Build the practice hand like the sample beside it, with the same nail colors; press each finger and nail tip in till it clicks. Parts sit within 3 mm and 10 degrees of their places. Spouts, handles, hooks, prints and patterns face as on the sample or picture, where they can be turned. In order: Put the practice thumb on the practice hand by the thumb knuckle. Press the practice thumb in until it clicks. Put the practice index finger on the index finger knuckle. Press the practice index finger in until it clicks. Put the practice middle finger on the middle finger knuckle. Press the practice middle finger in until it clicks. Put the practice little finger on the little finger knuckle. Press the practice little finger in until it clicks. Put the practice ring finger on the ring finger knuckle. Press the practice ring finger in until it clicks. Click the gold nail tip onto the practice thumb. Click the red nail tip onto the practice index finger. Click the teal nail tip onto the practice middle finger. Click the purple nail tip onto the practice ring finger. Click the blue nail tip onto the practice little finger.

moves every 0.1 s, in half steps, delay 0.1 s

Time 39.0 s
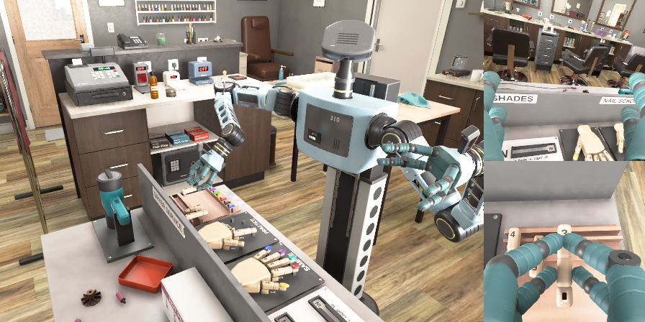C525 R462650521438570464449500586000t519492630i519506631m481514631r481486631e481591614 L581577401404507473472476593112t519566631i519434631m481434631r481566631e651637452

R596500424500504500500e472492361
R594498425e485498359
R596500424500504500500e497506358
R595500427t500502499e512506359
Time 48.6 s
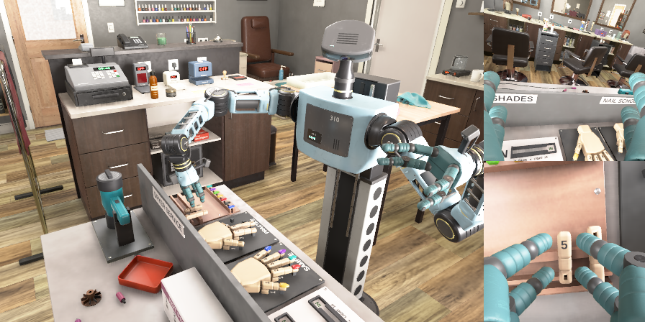C525 R461660512523597512545500411021t519482631i519518631m481518631r481482631e476590575 L581577401404507473472476593112t519566631i519434631m481434631r481566631e651637452

hold
R501510504500496500500
R501522504500494500500
R502528503500494500500
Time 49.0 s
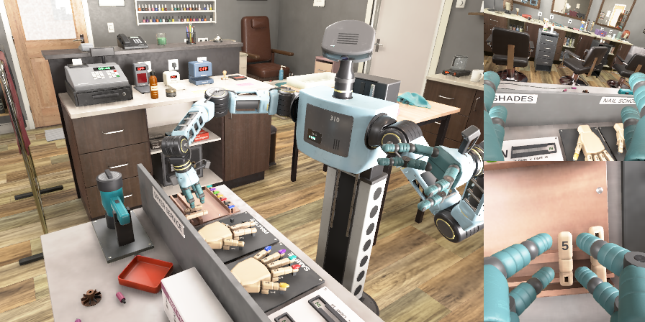C525 R461661512523597512546500411021t519482631i519518631m481518631r481482631e476591575 L581577401404507473472476593112t519566631i519434631m481434631r481566631e651637452

R501526502
hold
R500508503
hold
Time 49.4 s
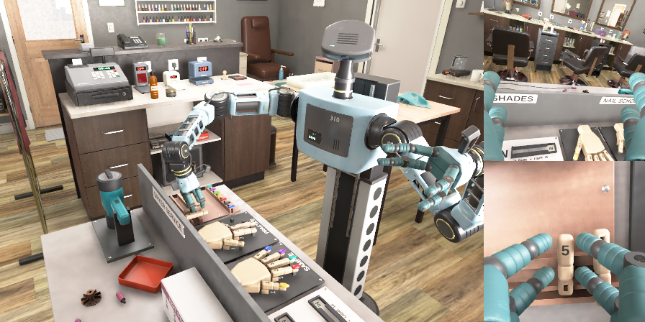C525 R461665512523597513548500412021t519482631i519518631m481518631r481482631e477593574 L581577401404507473472476593112t519566631i519434631m481434631r481566631e651637452

hold
hold
Rt500504500i500495500m500495500r500505500
hold
Rt500504500i500495500r500505500
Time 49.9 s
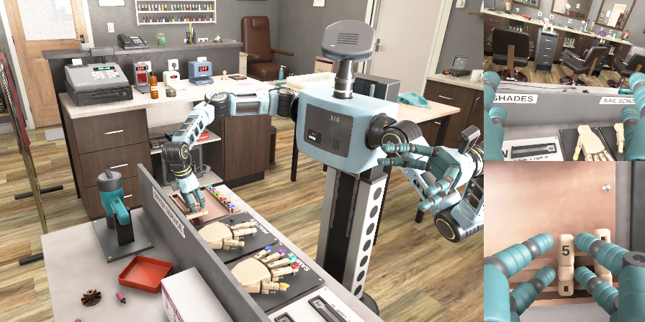C525 R461665512523597512548500412017t519484631i519516631m481516631r481484631e477593574 L581577401404507473472476593112t519566631i519434631m481434631r481566631e651637452

Rt500504500i500495500m500500501r500501500
Rt500504501i500495500m500501500r500500499
Rt500499500i500498499m500498499r500502499
Rt500505497i500489495m500487495r500512495
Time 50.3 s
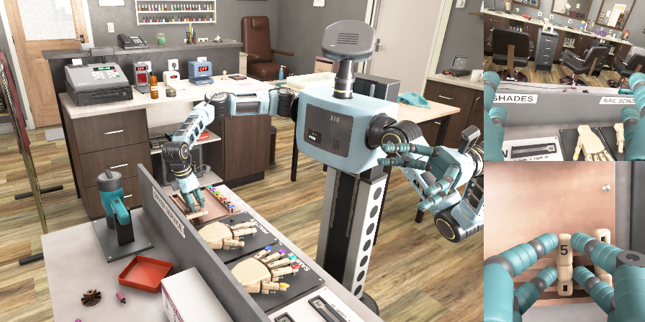C525 R461665512523597512548500412010t519487632i519513632m481516632r481485631e477593574 L581577401404507473472476593112t519566631i519434631m481434631r481566631e651637452

Ri500491496m500490497r500510497
R501496502t500506498i500491497m500490497r500511497
R501486502i500492497m500489496r500512496
R501472502500498500500t500503499i500493497m500487495r500513495
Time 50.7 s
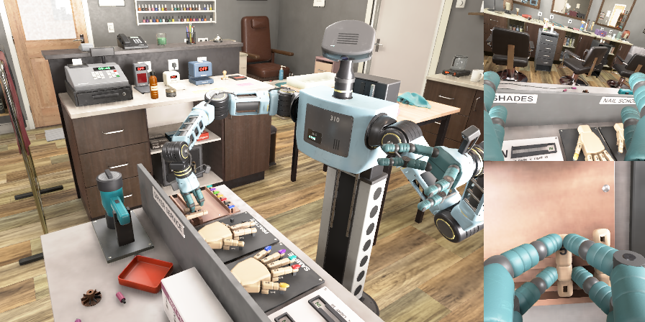C525 R461665512523597512548500412000t519491629i519507629m481514631r481486631e477593574 L581577401404507473472476593112t519566631i519434631m481434631r481566631e651637452

R506452501500490500500t500504498i500492496m500486494r500515494
R511438502500478500500t500505498i500491496m500485494r500516494
R517444500500450500500t500506498i500490495m500484493r500517493
R522458499500424500500t500506497i500488494m500483492r500518492
